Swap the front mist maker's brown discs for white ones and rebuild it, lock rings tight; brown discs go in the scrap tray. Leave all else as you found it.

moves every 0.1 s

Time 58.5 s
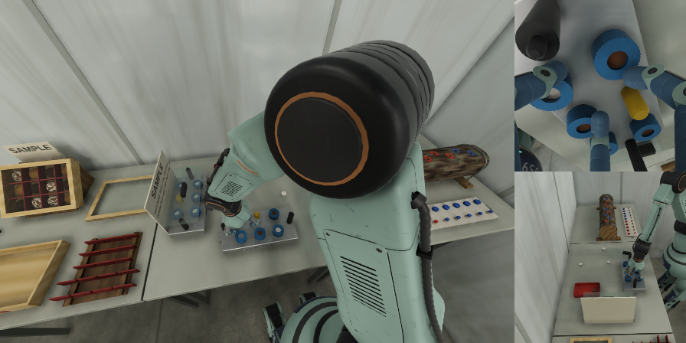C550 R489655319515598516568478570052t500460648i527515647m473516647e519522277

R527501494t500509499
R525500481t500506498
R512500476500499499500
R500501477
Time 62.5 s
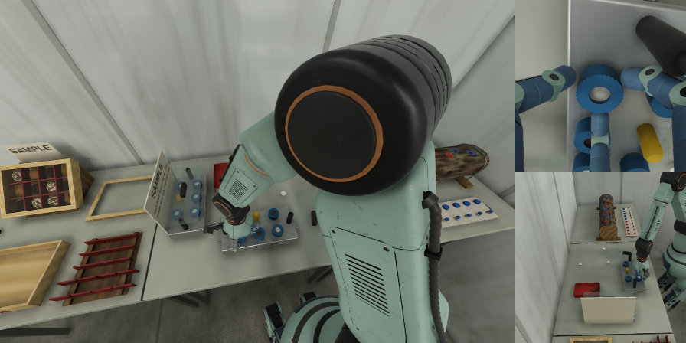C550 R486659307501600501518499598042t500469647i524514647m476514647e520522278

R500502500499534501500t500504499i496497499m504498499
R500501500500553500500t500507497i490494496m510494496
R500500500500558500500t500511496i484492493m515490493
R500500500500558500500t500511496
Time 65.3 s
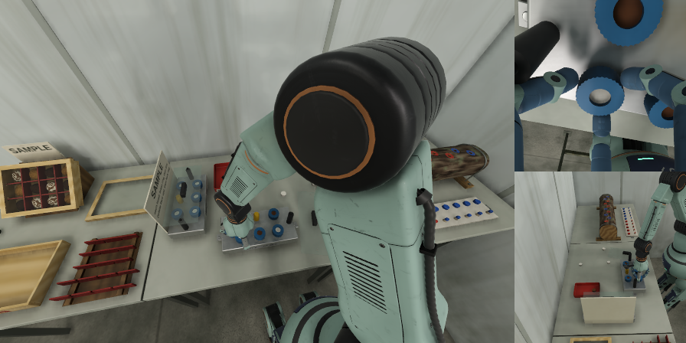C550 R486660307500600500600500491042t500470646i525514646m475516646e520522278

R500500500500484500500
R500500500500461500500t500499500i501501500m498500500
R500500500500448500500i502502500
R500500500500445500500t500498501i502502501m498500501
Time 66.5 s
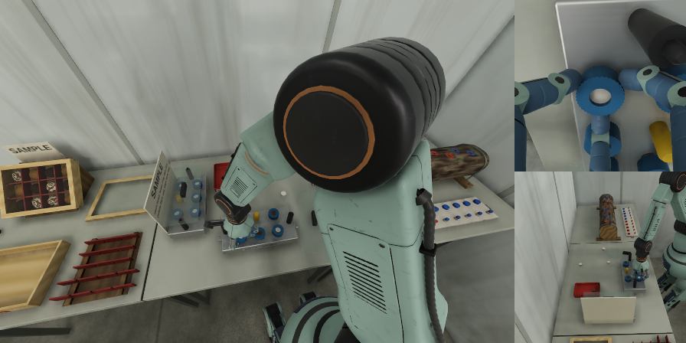C550 R486660307500600500546500589036t500474646i523513646m478513646e520522278

R500500501500544500500t500527486i467482478m533481478
R499499500500539500500m531481479
R499499500500526499500i469483480
Rt500525487i469482479
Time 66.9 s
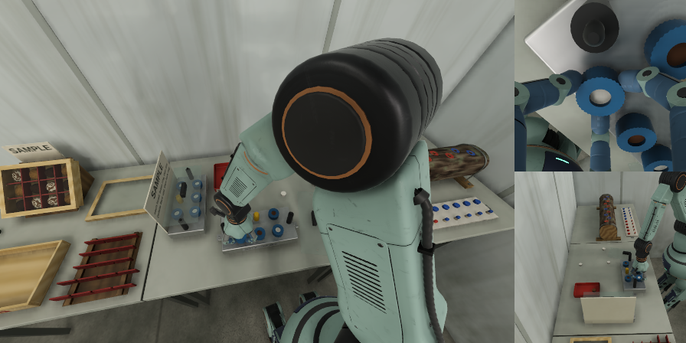C550 R486660307500600500582500558035t500475646i522513646m478513646e520523279

R500499501500502500500i468481479
Rt500526487i468481478m532481478
R500499500500501500500
R500499500500514500500
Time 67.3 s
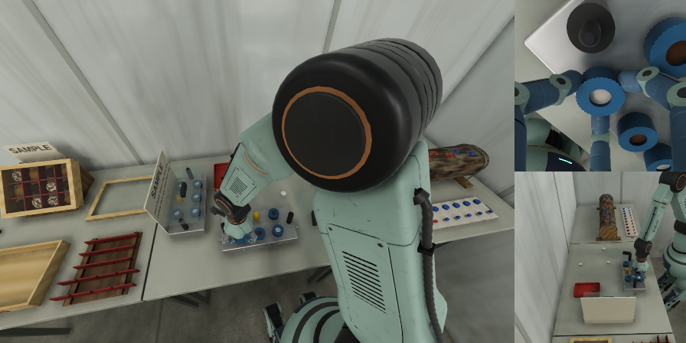C550 R486660307500600500582500557035t500475646i522513646m478513646e520523279

R500499501500533500500
R500499501500542500500
R500499501500540500500
R500499501500527500500
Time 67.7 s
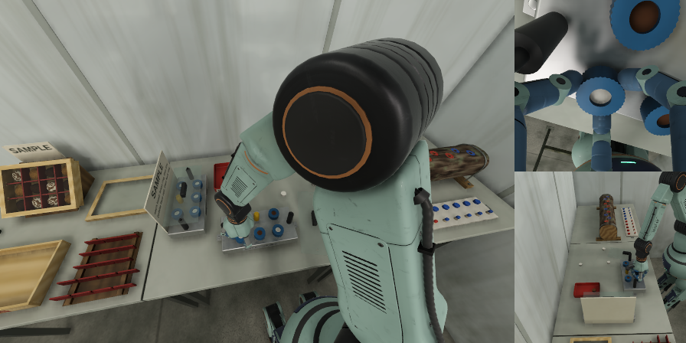C550 R486660307500600500600500506035t500475646i523512646m479514646e520523279

R500499501500512500500
Ri466484479m529478479
hold
Rt500523488i469485481m527481481
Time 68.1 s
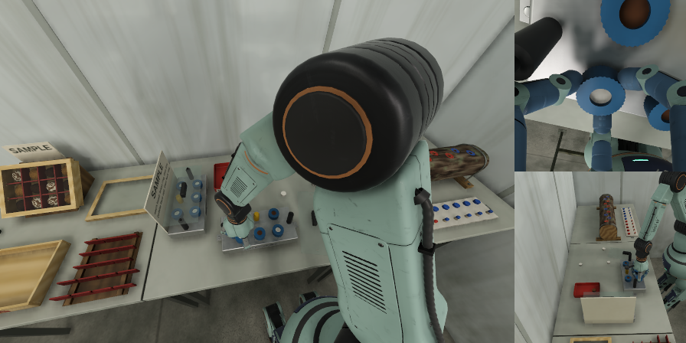C550 R486660307500600500600500496036t500474646i524512646m480514646e520523279

Rt500511496i485493494m513490494
Rt500499500i501500500m500501500
Rt500497500i502501500m498501500
Rt500496500i503502500m497502500
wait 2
Rt500501500
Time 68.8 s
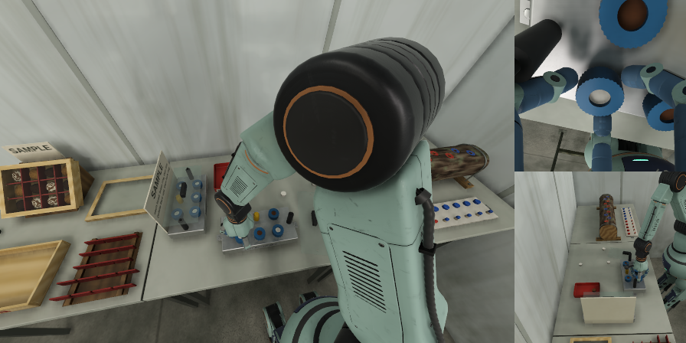C550 R486660307500600500600500496044t500470646i527514646m476516646e520523279

Rt500501500
R500500500500487500500
R500500500500468500500
R500500500500458500500
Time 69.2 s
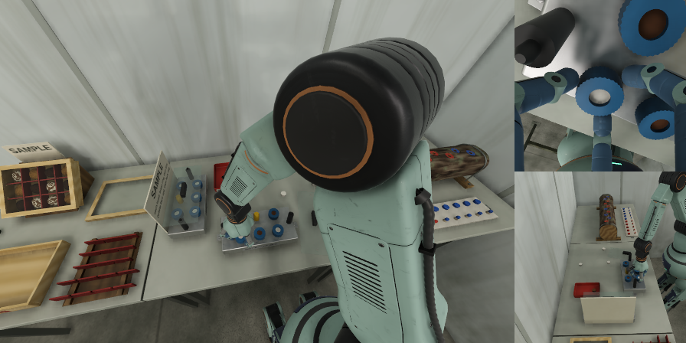C550 R486660307500600500596500527043t500471646i527514646m476517646e520523279

R500500500500456500500t500501501i498501500m501497500
R500500500500460500500t500503500i495499500m503496500
R500500500500463501500t500504500m503496500
R500500500500482501500t500499500i497498500m500499500
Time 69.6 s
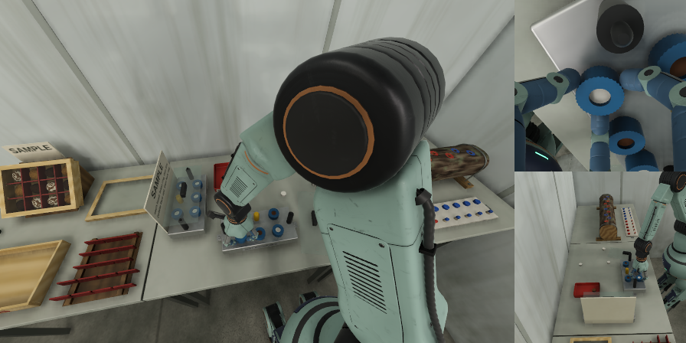C550 R486660307500600500568500574039t500472646i524514646m476513647e520522279

R500500500500506500500t500502499m504498498
R500500500500525499500t500515494i482489491m520490490
R500500500500539499500t500527488i470482481m532482480
R499500500500543500500t500532482i462480472m538477471
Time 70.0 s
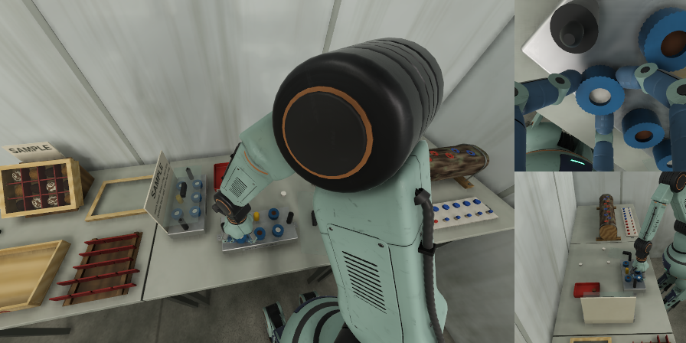C550 R486660307500600500592500540035t500474646i525509646m482517645e520523279

R499499501500541500500i460484472m534474472
R499499502500528500500t500529484i460486474m530472475
Rt500528485i459492476m524468477
R500499502501503500500t500527486i459494477m522465478
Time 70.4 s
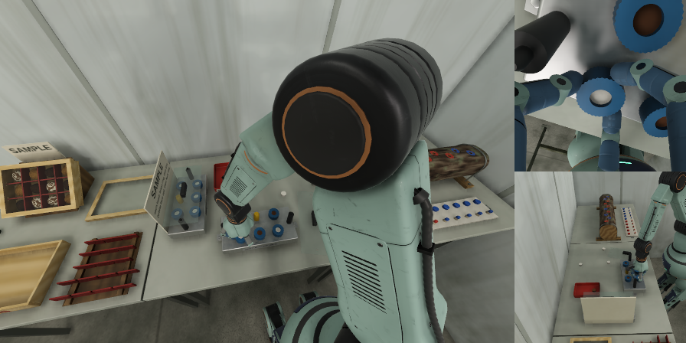C550 R486660307500600500600500510034t500475645i525504645m485521645e520523279

Rt500526487i461497479m521464478
R500499500500501500500t500525487i462499480m520463478
Rt501524488i463500481m519463479
Rt501524488i463501481m519462478
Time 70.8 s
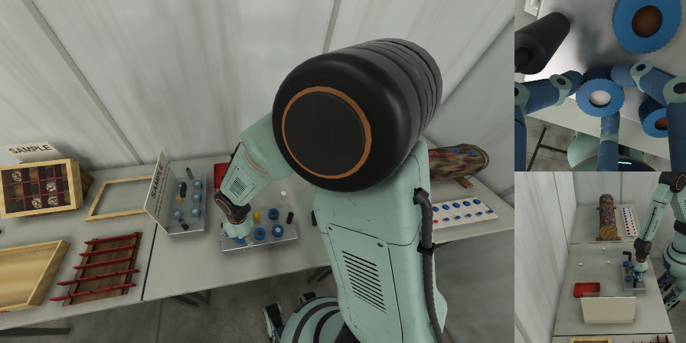C550 R486660307500600500600500510034t500475645i524505645m484521645e520523279

Rt501524488i463502481m518461478
hold
Rt501516493i474497488m518473485
Rt500504499i494500499m507496498
Rt500498500i501501500m502503500
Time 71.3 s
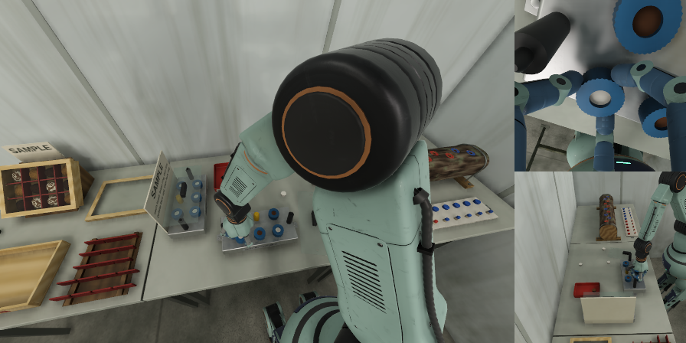C550 R486660307500600500599500510035t500475645i525505645m480518646e520523279

Rt500497500i502502500m500504500
Rt500496500i502503500m499504500
hold
Rt500499500i501502500
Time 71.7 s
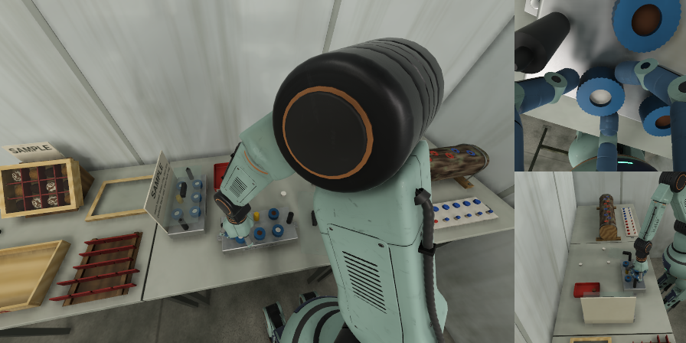C550 R486660307500600500600500509043t500471646i528507646m480523646e520523278

Ri501502500m497500500
R500497500t500499500i500505500m495497500
R500488500500498500500t500498501i500506501m494495500
R501482500500494500500i500506501m495495500
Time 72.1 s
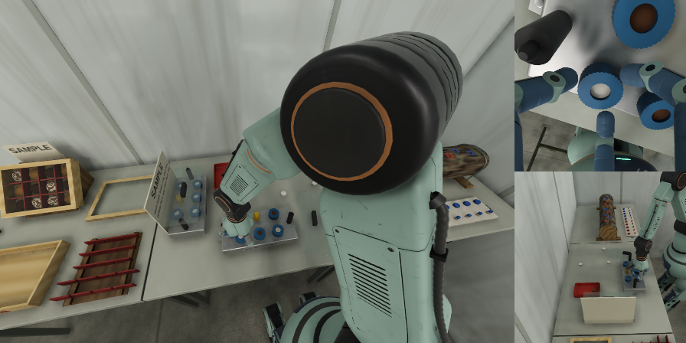C550 R486656307500600500599500511046t500469646i528512646m475519646e522521277

R502485500500485500500i500504501m497496500
R504490501500476500500
R506493502500469500500m499499500
R508493502500463500500i500501500
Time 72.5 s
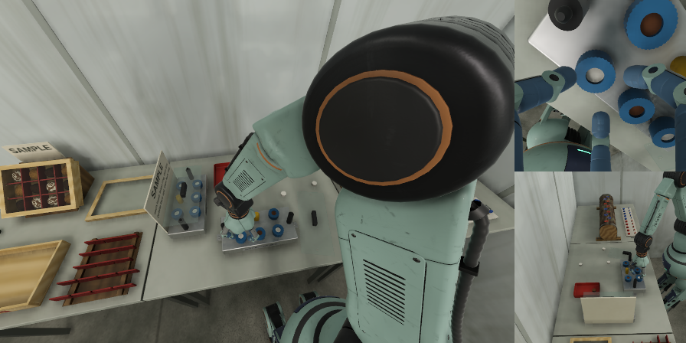C550 R488652308500600500588500548047t500469646i528515647m473516646e525519274

R509494501500457500500
R510494501500453500500
R511495502499453500500
R511496502499452500500
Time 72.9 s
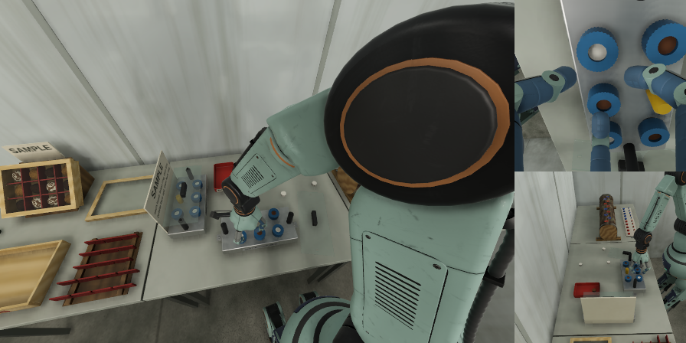C550 R492649309500600500536500593047t500469646i528516647m473516646e529517272

R510496502500453500500
R510496502500453501500
R511497502500452500500
R511497502500452500500
